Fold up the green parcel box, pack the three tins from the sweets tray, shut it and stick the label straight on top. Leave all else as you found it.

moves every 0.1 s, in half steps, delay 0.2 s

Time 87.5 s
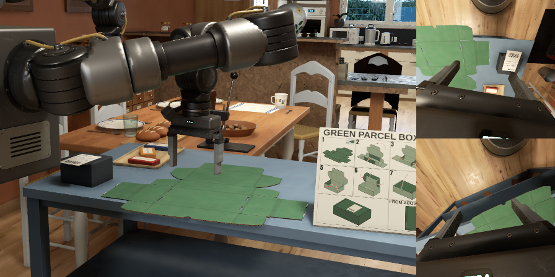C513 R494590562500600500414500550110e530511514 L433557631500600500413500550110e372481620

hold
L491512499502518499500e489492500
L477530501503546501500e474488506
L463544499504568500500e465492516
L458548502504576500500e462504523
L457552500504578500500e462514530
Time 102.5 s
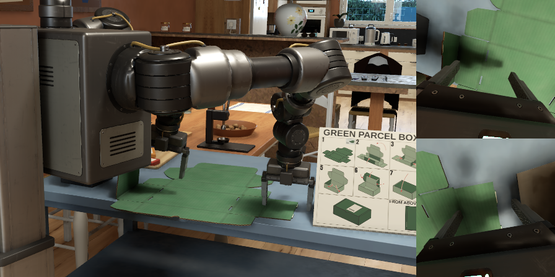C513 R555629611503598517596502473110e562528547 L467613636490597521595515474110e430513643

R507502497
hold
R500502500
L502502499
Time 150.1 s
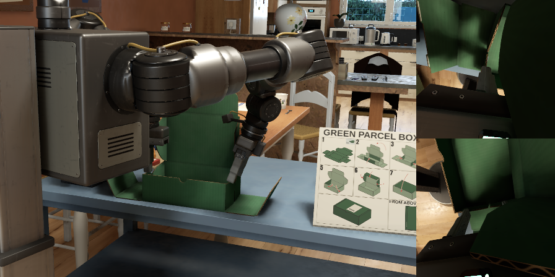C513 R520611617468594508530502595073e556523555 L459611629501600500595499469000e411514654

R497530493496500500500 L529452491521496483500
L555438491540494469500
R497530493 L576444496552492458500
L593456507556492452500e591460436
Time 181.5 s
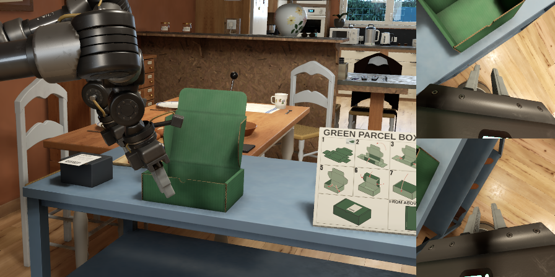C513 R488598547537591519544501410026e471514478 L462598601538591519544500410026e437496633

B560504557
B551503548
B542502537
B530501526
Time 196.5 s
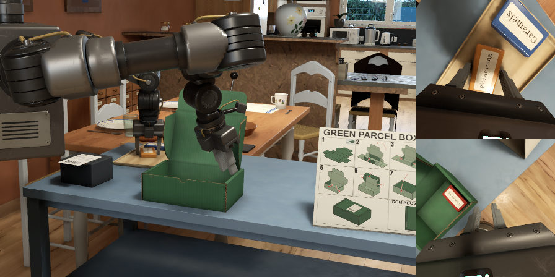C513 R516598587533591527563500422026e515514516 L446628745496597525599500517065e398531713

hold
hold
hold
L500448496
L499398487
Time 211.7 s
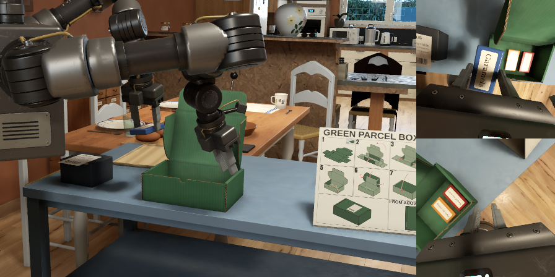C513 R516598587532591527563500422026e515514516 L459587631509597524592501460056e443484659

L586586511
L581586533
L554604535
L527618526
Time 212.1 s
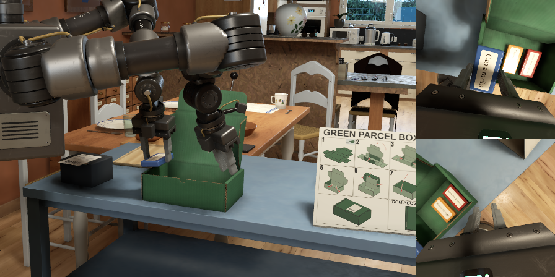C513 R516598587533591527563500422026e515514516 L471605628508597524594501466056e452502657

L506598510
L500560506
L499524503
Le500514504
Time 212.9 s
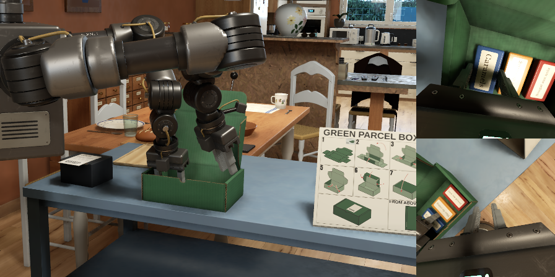C513 R516598587533591527563500422026e515514516 L476626632509597524594500466056e456518658

hold
hold
R500494504501502502530 L500490500
R498472529506508510500 L499444498
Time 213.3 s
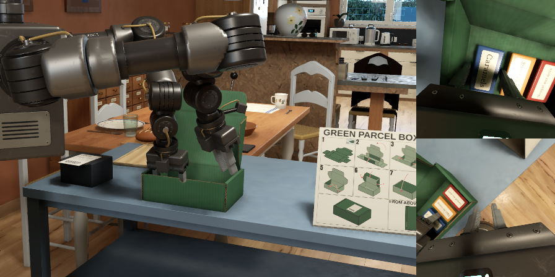C513 R516598587532591527563500422026e515514516 L476627632508597525594500466062e456519658

R498446556512514519500 L497396497500500500460
R499428574515518526500 L477376501499500496460
R496422579515520528500 L450392509496500495460
R496422579516522530500 L417434535494502491467
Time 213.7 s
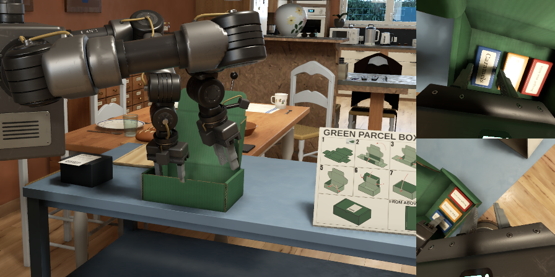C513 R516592593527592529558509419050e514511518 L476615632509597524594500466040e453507660

R497422581515522528500 L400474558491502488500
R501424579515520528500 L397504577486502480500e421504621
R499426580515520528500 L415514580478504472500e392526647
R499432575515520528500 L455516571473506463500e362552664
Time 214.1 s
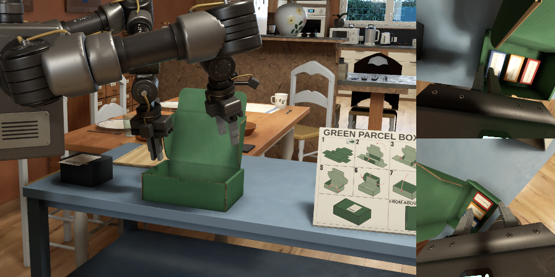C513 R516577608514592536542527413056e512506525 L461604639516597520593492465000e441500676

R498438572515518526500 L495516560469508459500e324584670
R499448569512518525500 L521518554467506455500e291618657
R500458571508518527500 L532518554467506453500e258634629
R499466574507518529500 L535516555467506453500
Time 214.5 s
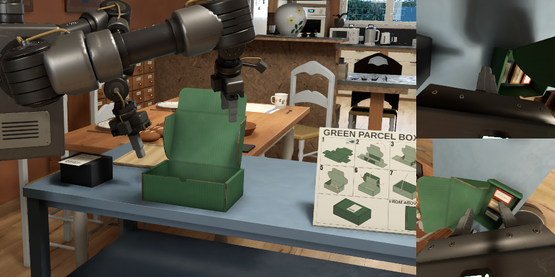C513 R516564622502590543525541413056e509504532 L454607651539592501587464465000e411514707

R498470582508520536500 L543518554464508446500
R498470589508522538500 L551520549463508439500
R500472592507522540500 L569528527469506437500
R500474594507522540500e417498623 L585536497476504439500
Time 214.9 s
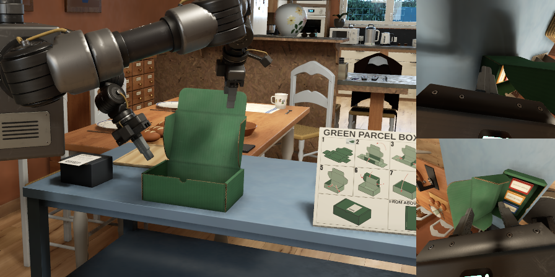C513 R515558637489587548504549413056e503504547 L461611661564574480570433475000e372538718

R504472597508524542500e399508632 L601538462482502449500
R507468590508524538500e409528613 L602532447487500462500
R504472559505514524500 L574516454491500478500
R501486523 L537504473
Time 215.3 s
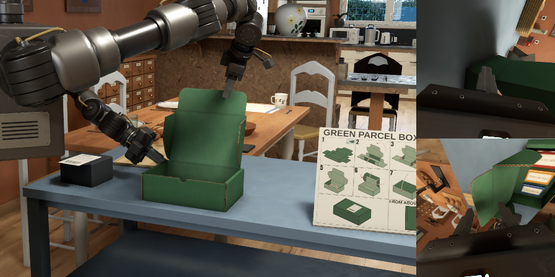C513 R515553655474580555478550416056e486505571 L476617660584544470542410485000e378555714

hold
R501498497503502501500
hold
hold
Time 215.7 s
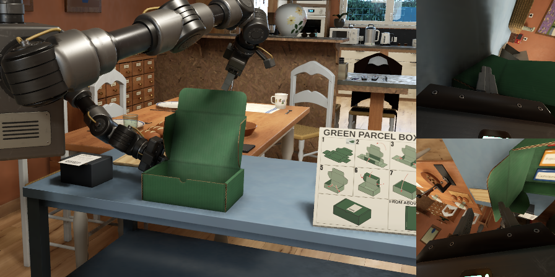C513 R515550660470577557471550418056e483507574 L483619656587538469536407487000e382559713

hold
hold
hold
R501496497
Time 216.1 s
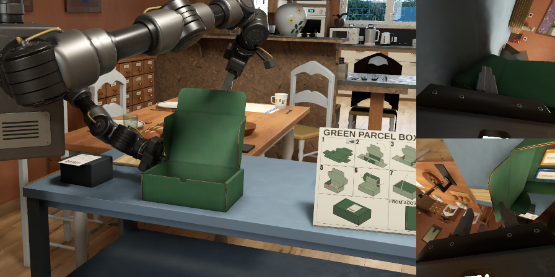C513 R515550660470576557471550418056e483507574 L483619656587538469536407488000e382559713

hold
hold
hold
R497524493e522498479
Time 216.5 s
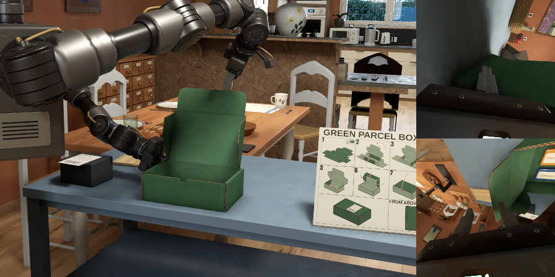C513 R516550660470576557471550418056e483507574 L483619655587538469536407488000e382559713

R494548485e546500454
R491562478500498500500e562506439
R492558475500498500460
R491540476500498500460
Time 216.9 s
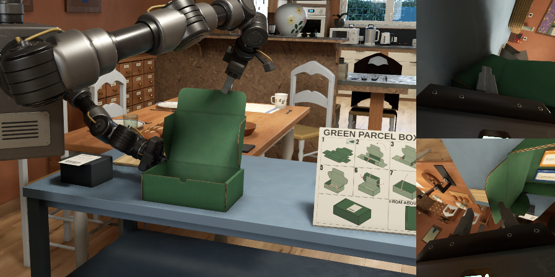C513 R515555658470576557471550418056e490508567 L483619656587538468536407488000e382559713

R488522475500500500460
R489508472500500500460
R488512468498500501468
R491516471
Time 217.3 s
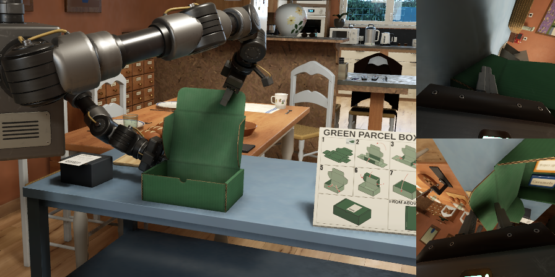C513 R513561654471576558471550419026e498509558 L483619655587538468536407488000e383559713

R492510475504500499500
R489508472523500493500e562554405
R485512463544500487500e579596362
R488514458558500484500e572624345
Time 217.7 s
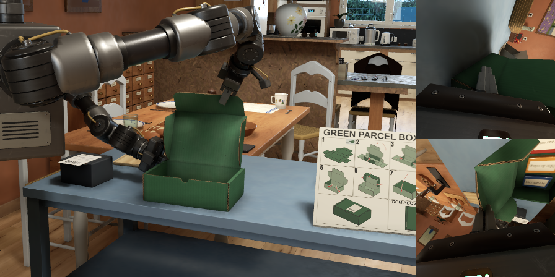C513 R511563649471576558472551418002e505512547 L483619656587538468536407488000e383559713

R488516458562500482500
R487518462560498483500
R485520467558498484500
R486522469558498484500
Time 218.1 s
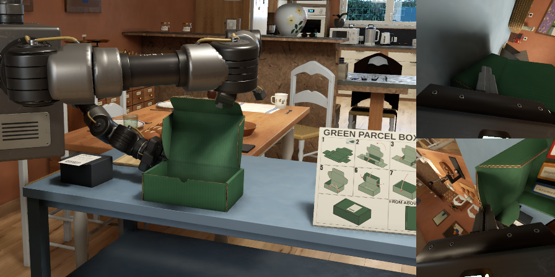C513 R509565641480554582481580443002e515535520 L483619655587538468536407487000e382559713

R486524469559498481500
R489524472559498481500
R490526474561498480500
R491526478561498480500
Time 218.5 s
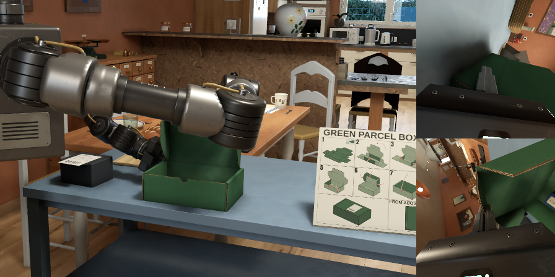C513 R507569635484522596492597477002e513558504 L483619655587538469536407488000e382559713

R492524480555500483540
R493512483527502492540
R494498485494502502540
R493484483469500510537
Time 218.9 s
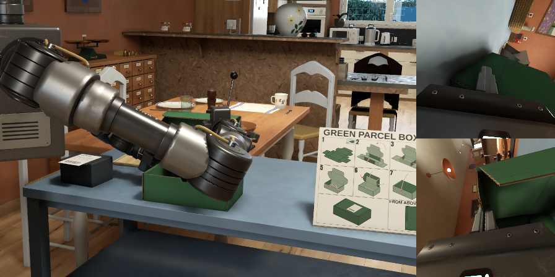C513 R505573631484488598504599513003e505575499 L483619655587538469536407488000e382559713

R492476480460500513525e534418478
R485456472451500517500
R478440472439502520500
R472434506432506518500
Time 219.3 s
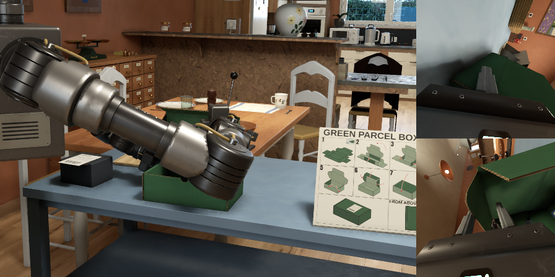C513 R504570627485505599498600495050e511562495 L483619655587538469536407488000e382559713

R468438551430510514500
R464446594429514511500
R463450613431516510500
R460452617430518508500e432320716
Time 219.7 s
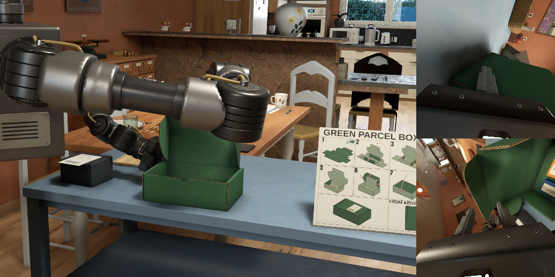C513 R499558630486543589486588456050e517532512 L483619655587538469536407487000e382559713

R459454609433518509500e390322708
R469464574453514506500e401370646
R484480536
R498496507494502500500
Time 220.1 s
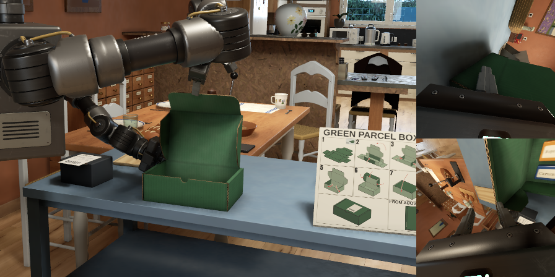C513 R492549652491576564474560425050e501500548 L483619655587538468536407488000e383559713

R507500495
hold
R497508503500498500500
R494524511496494501500
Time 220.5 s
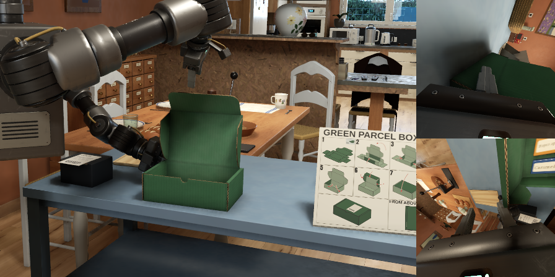C513 R491548654492580560472556422050e499498551 L483619655587538469536407487000e383559713

R494538507494492502500
R494540490494494502500
R489532468
R486526454498500501500
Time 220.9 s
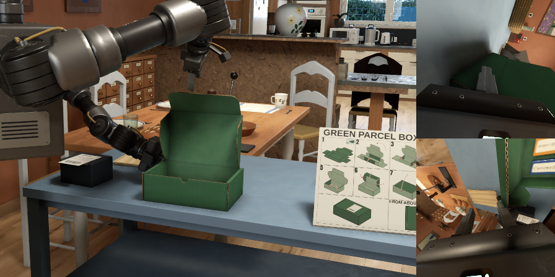C513 R490553655489581558475554420050e499501553 L483619656587538469536407488000e382559713

R485524450498500501500
R485530452496500501500
R487532456494500502500
R488536458494500502500
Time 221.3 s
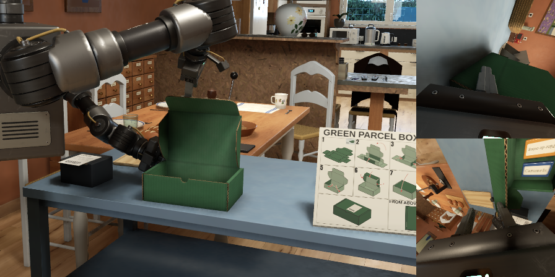C513 R488558647488582556475552419050e504504546 L483619655587538469536407487000e382559713

R487540460492498501500
R487544462493498503500
R488546464493500503500
R489550466494500502500
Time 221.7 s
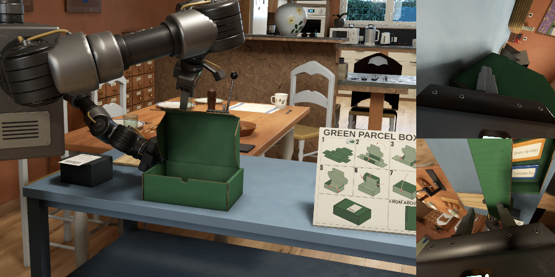C513 R485565639487584553474549417050e507508542 L483619655587538469536407488000e382559713

R490552469494500500500
R492552475494500502500e509524490
R494554479496500501500e509526490
R495554481
